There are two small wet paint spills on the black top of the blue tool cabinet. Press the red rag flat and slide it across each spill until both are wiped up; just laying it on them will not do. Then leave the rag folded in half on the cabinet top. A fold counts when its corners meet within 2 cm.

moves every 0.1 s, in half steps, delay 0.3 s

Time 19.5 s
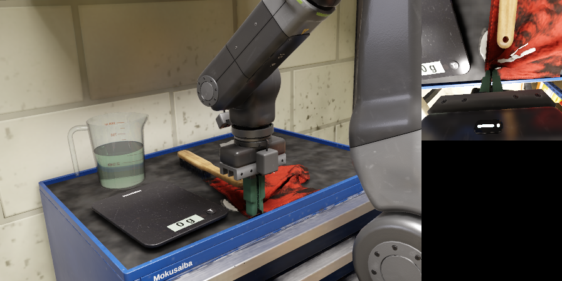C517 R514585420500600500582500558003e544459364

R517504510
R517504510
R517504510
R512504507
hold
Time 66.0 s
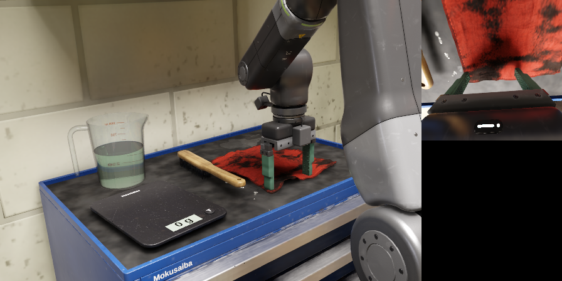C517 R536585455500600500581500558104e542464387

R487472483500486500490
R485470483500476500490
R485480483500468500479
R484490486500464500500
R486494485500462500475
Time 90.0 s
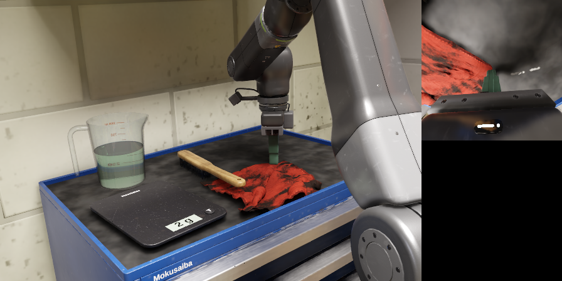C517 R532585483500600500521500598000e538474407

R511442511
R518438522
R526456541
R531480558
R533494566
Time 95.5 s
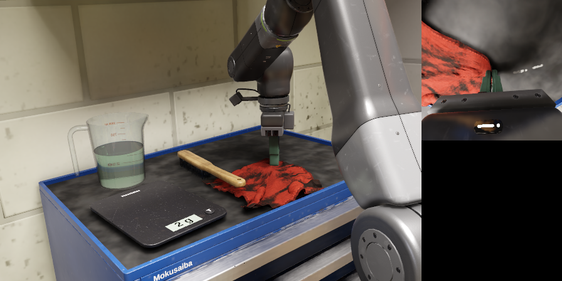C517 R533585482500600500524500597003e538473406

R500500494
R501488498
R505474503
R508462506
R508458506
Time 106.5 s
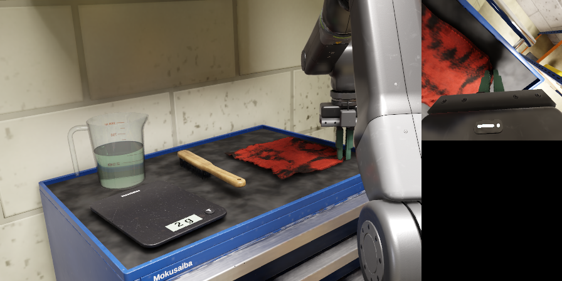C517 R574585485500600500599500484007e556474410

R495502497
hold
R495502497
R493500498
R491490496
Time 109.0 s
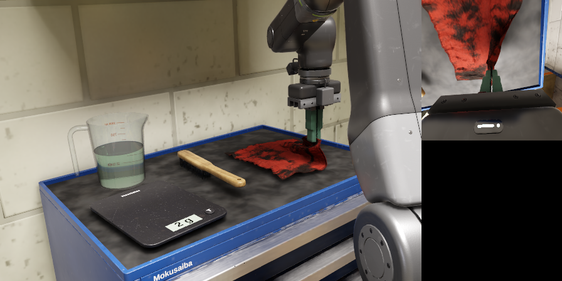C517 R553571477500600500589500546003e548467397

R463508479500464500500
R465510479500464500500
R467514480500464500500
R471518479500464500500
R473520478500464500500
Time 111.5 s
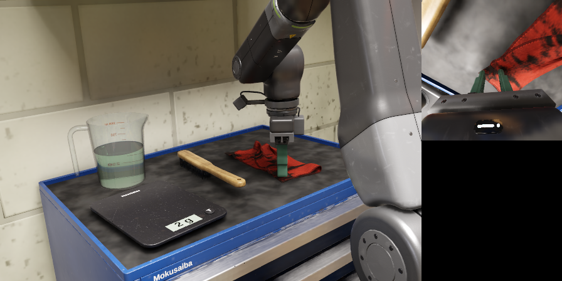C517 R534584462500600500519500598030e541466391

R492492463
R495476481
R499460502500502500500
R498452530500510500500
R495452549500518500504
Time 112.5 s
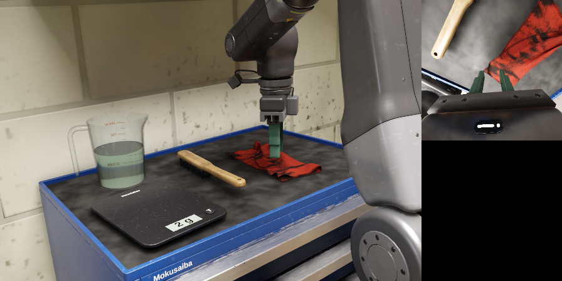C517 R530572464500600500534500594036e542464386

R493500566502534499504
R491500567502536499500
R491498567501536502500
R493498566501534502500
R493500566502534499504
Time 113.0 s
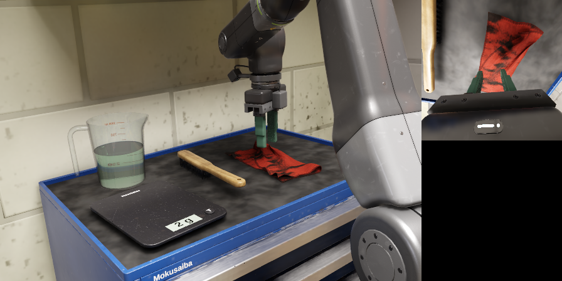C517 R528573484500600500564500577040e538470401

R494504568502534499500
R493512564500532500500
R494532545500522500500
R496548524502510499500
R498544509
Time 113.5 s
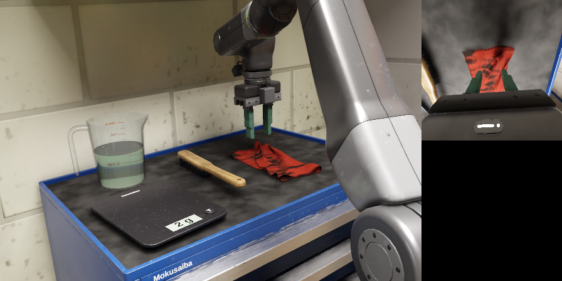C517 R526574503500600500585500552044e535480415

R501534502
R500518500501500502500
hold
R499498498500500500500
hold
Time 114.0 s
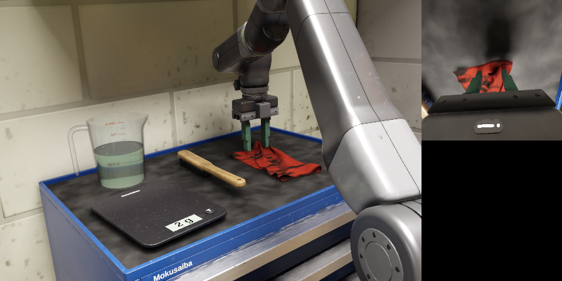C517 R525584508500600500589500545044e533487424

hold
R501498498500500500486
R501496498500500500472
R502496499
R502496499500500500465
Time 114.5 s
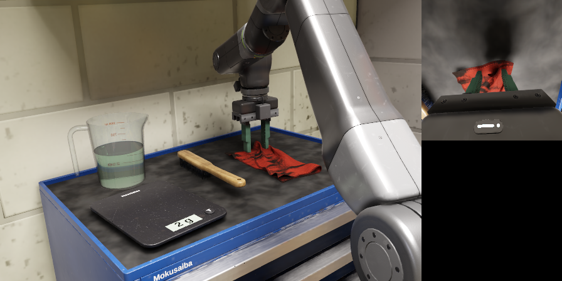C517 R525585509500600500589500545044e533487424

R502496499
R502496499502500499495
R502496499
R499496498500500500500
R500496500
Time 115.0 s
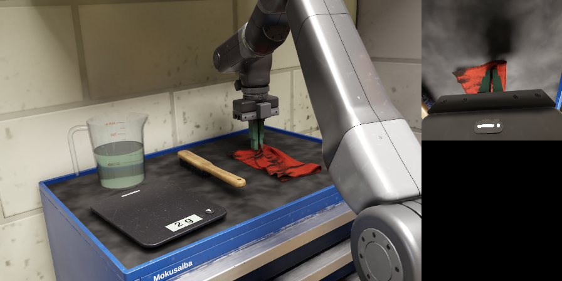C517 R526584509500600500589500545002e533487424

R499494498500502500500
R494486493500506500500
R484478488500512500500
R475476484500520500500
R468482482500524500500
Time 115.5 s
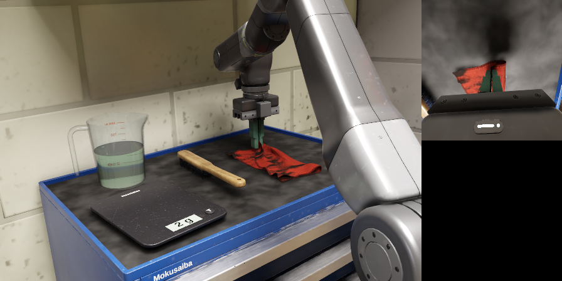C517 R526583509500600500590500544002e533487424

R466492480500526500500
R467502480500528500500
R470512483500526500500
R475516486500520500500
R485512492500510500500
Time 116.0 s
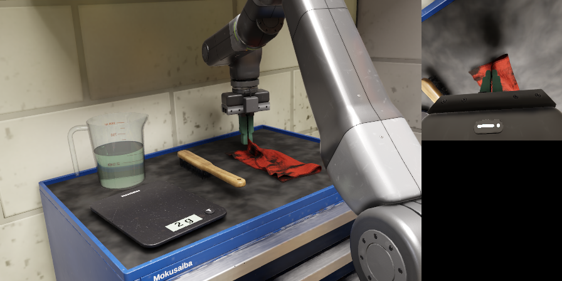C517 R518579505500600500597500525002e531485420

R496502495500504500500
hold
R501498498
hold
hold
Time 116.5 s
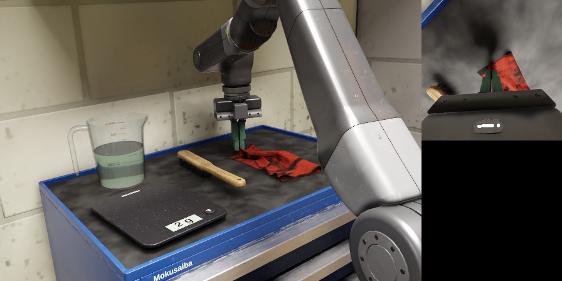C517 R514582503500600500599500513002e528485419

R505496503
R511494509500500500534
R508494508
R502498501
R498500499
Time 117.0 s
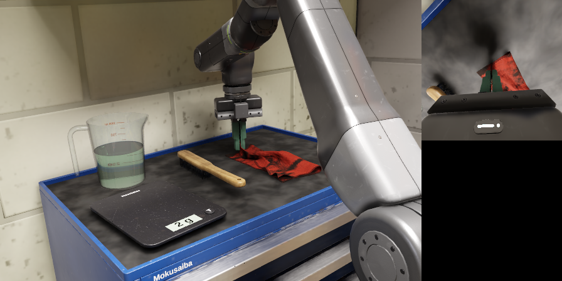C517 R514582503500600500599500513002e528485420

hold
R498500499
R497500497
R497500497
hold
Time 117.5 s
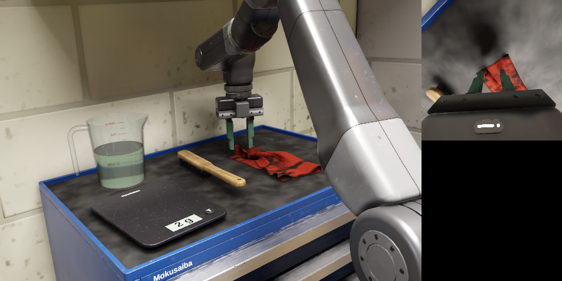C517 R515582504500600499599500513036e529485421

hold
R499498496500486500500
R496498495500470500500
R496498493500464500500
R496500493501464502500
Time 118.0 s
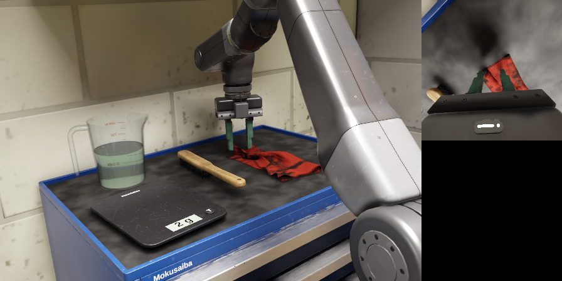C517 R514582504500600499599500514036e528485421

R496500495501466502500
R498498494502468499500
R506500500502480499500
R512504505500494500500
R515508508
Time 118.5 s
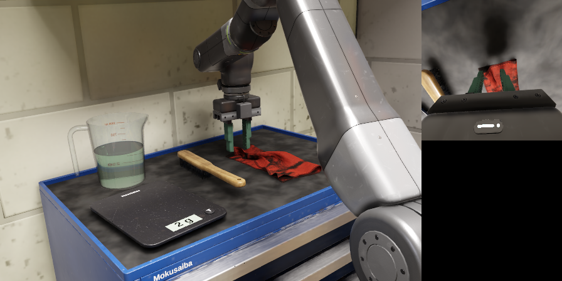C517 R513582503500600500589501545036e528485420

R513508509
R507508504
R499508498
R492504494
R485500490
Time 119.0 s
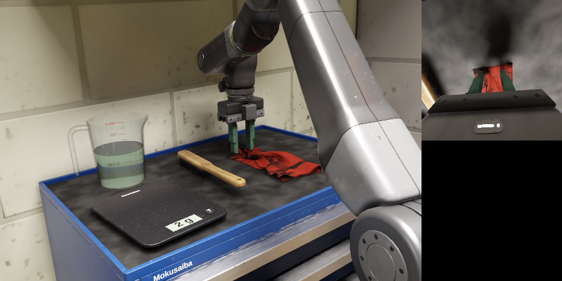C517 R516584505500600500586500551036e529486421

R482498488
R482498488
hold
hold
hold
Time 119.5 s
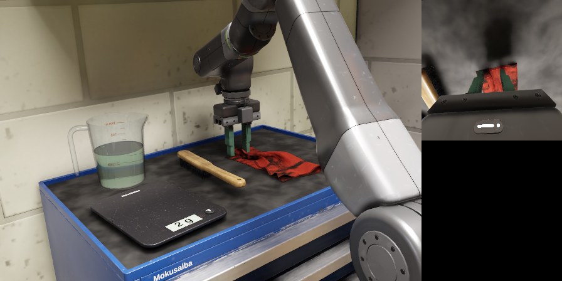C517 R513585503500600500586500550036e528486421

R499498498
hold
R501502498503500495500
R502504499504500493512
R502502499
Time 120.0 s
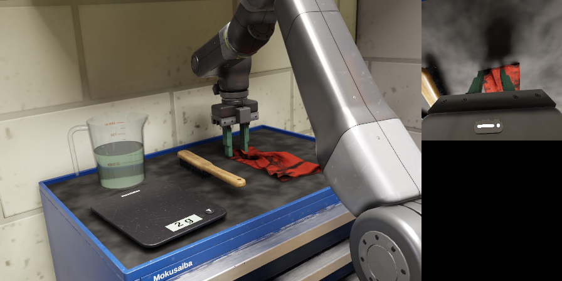C517 R512585503500600500586500550036e527486421

R504502499500500500523
R507502502
R509502504501500502518
R512502505
R514502506500500500500
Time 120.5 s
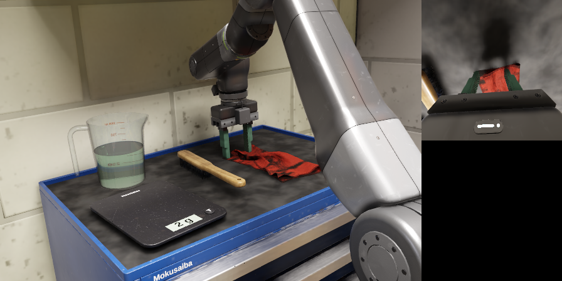C517 R513585503503600501586497550059e527486420

R514502506
R514502505
R509502502500500500500
hold
hold
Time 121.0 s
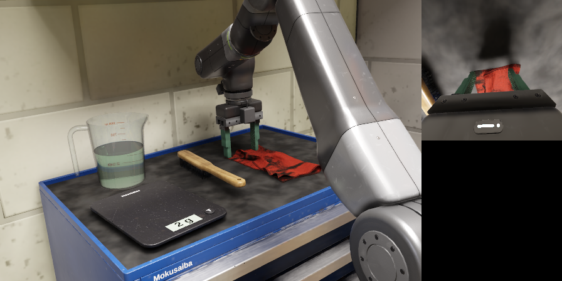C517 R515585505502600501586498551074e528486422

hold
R502502499500500500510
R504502501500500500517
R509502502
R511502503
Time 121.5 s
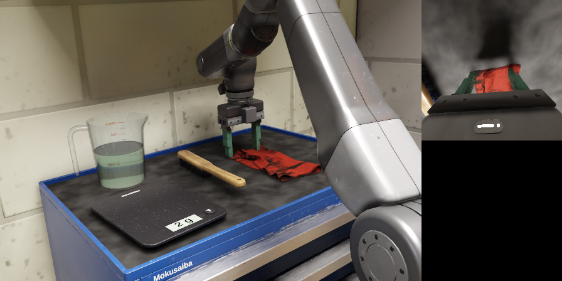C517 R516585505501600501586498551074e528487422

R509502502
R504502501
hold
hold
hold
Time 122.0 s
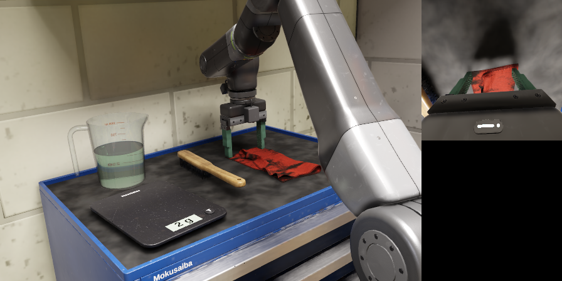C517 R518585506501600501586498551091e529487423

R502484493
R501468489500502500490
R498468486500512500483
R496478485500524500464
R496490485498532501500
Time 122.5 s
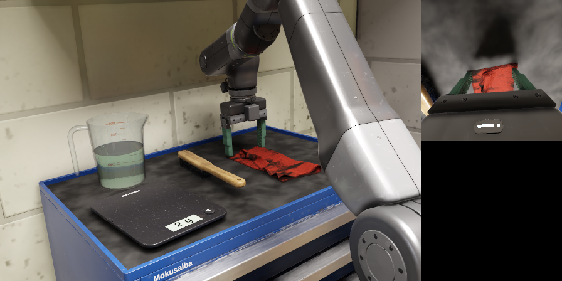C517 R518583506501600501586498550091e529486422

R498498486499532502468
R498510486501528502500
R496518485501524502500
R497524488
R498522494500504500500
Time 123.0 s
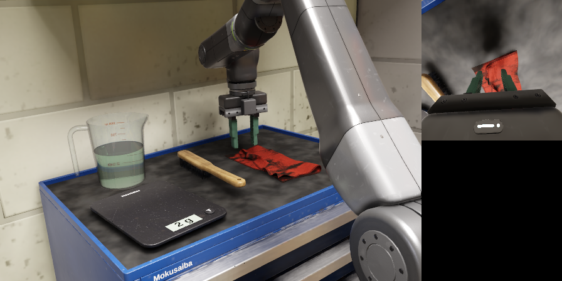C517 R517580503500600500596500528042e530484419

R501514498
hold
hold
R499498498
R499496498
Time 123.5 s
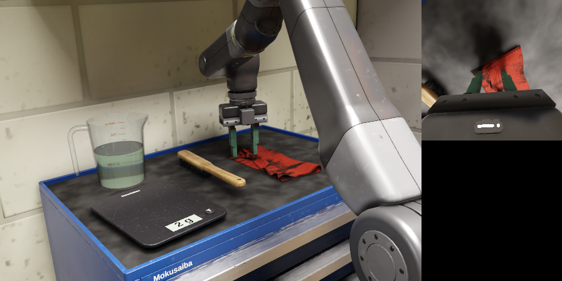C517 R517585501500600500598500520041e529484419

R496480499
R494466500500504500500
R491472498500518500500
R493486498500530500500
R494496500500534500500
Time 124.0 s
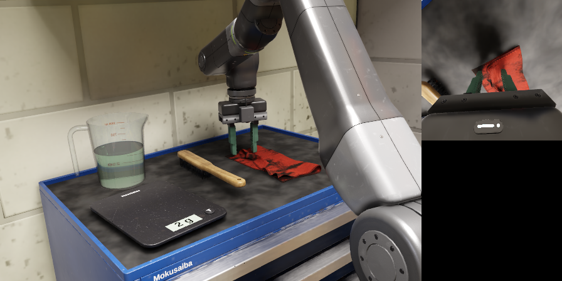C517 R516582501500600500598500519042e530484419

R494500500500534500500
R491506498500534500500
R493510498500530500500
R496520499500518500500
R499524498500506500486
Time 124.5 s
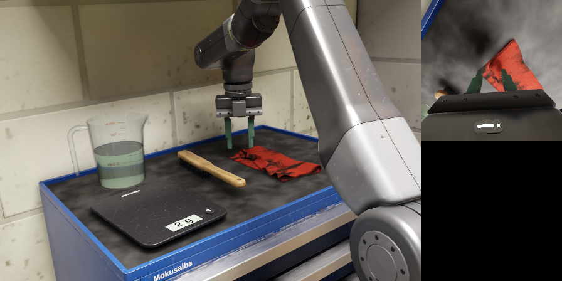C517 R514580501500600500600500491042e529483418

R503516497
R509504495500500500473
R513500494
R512498497501498502493
R510498497
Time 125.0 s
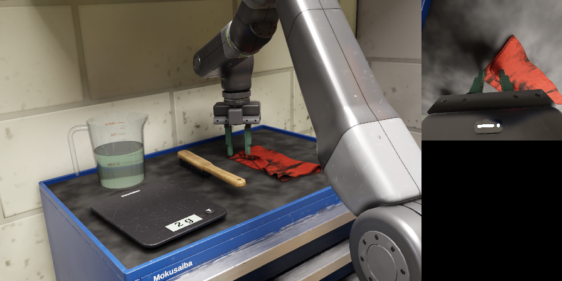C517 R514585501500600499598500480022e528485419

R509500495502500499495
R507500496
hold
R503500497
hold
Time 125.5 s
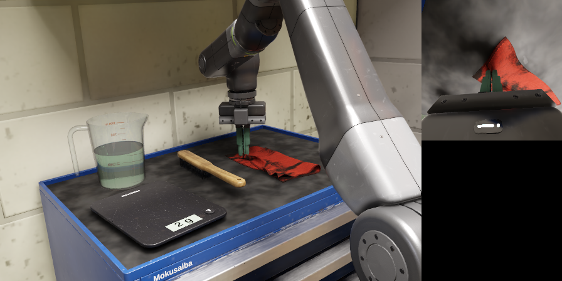C517 R517585501500600500598500480003e529484419

R503500497
R503498497
R499486498
R495474497
R493468496
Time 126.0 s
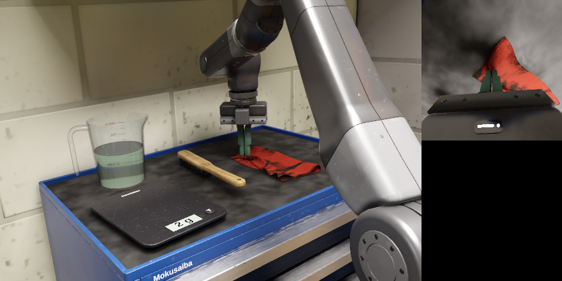C517 R517585500500600500598500480003e530483419

R493470496
R495482497
hold
hold
hold
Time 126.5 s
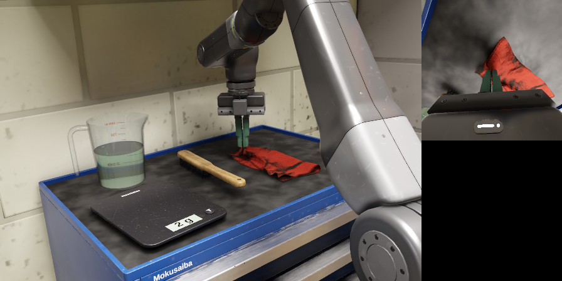C517 R516578500500600500598500480003e530482416

R489502499
R481506499
R489514499
R506520498
R514522498
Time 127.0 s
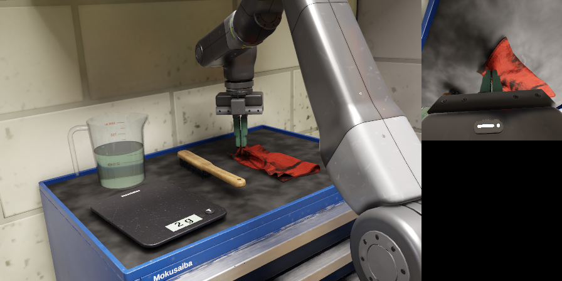C517 R514579500500600500598500480003e529482416

R513520496500500500510
R508514498
R500506500500500500519
R494500500
R491498498500500500503
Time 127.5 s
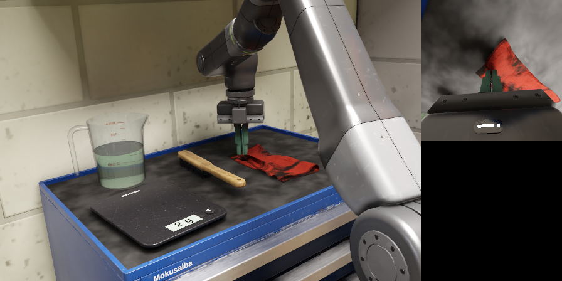C517 R516584500500600500598500480003e529483418

R489498499
R490498501
R492498500
hold
hold
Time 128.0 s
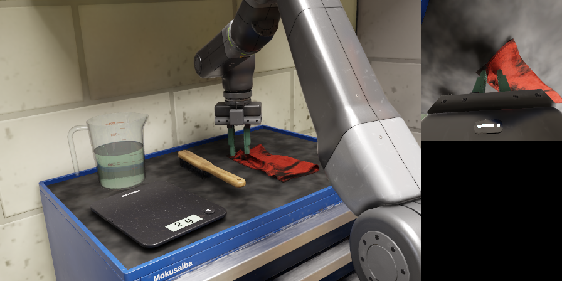C517 R513585500500600500598500480024e528484419

hold
hold
R500490500
R499482498500500500494
R503486497
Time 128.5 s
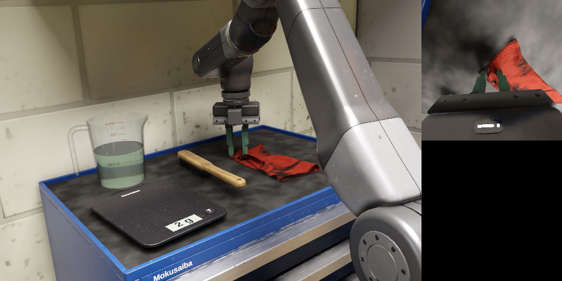C517 R513585501500600500598500480024e528484419

R507496496
R510500497
R508502498
R503510497
R501518496500500500512
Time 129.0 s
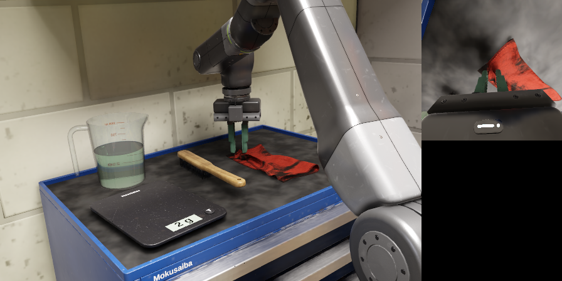C517 R514583501500600500598500480018e528484418

R499512498
R496504499500500500522
R492504500
R490504501
R490504501
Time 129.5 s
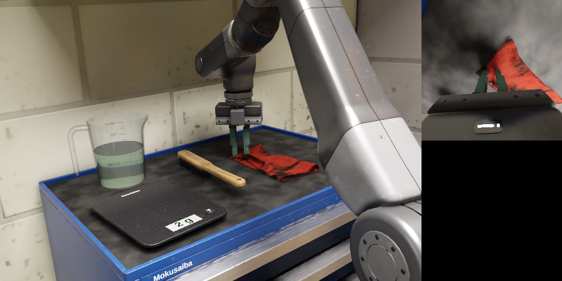C517 R514585500500600500598500480020e528484419

R492502500
R494502500
R495504497
hold
R498502499
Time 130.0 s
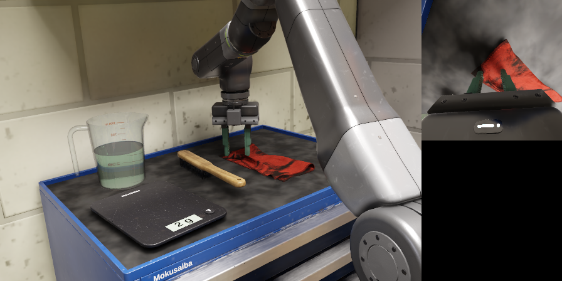C517 R512585501500600500598500480040e527485419

hold
hold
R493488498500500500505
R487474499500500500520
R478470502
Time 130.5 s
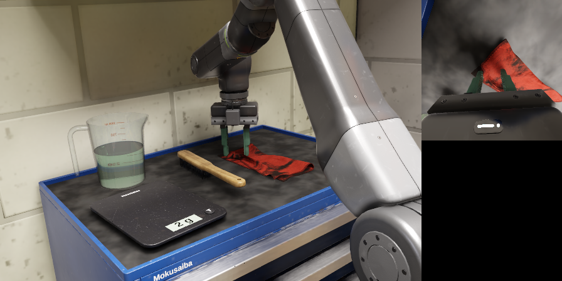C517 R512585501500600500598500480040e527485419

R472476504
R482486503
hold
R499498498
R499498498
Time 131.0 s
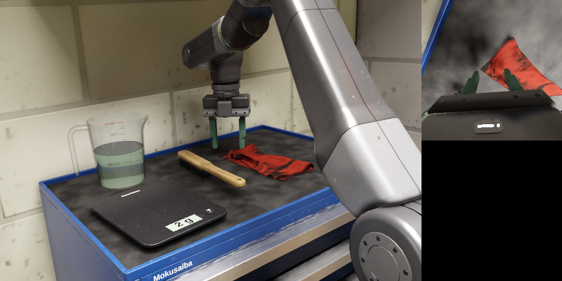C517 R506580502500600500598500480060e526485418

hold
hold
hold
R504498491500516500500
R507500481500530500500
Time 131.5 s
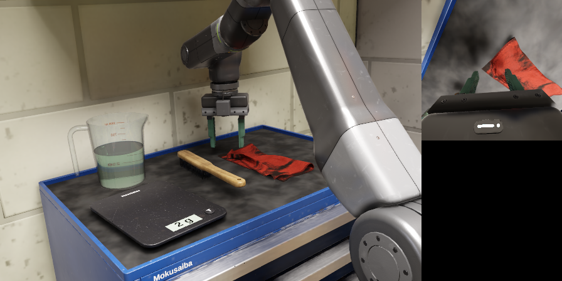C517 R506579502500600500598500480060e525485419

R509500479502534499500
R509498479502536499500
R509498479500536500500
R509500479500534500500
R509500479501534502500
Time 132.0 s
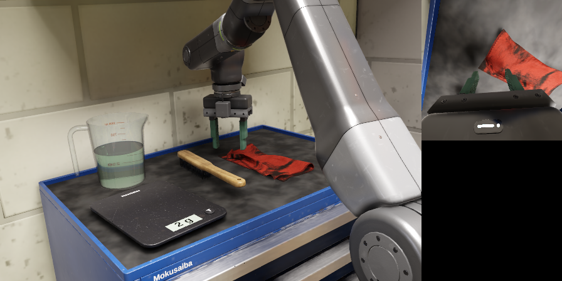C517 R508580499500600500592500460060e526483416

R509498479501534502500
R509498479500536500500
R507502479500534500500
R507512479500528500500
R509524481500522500500
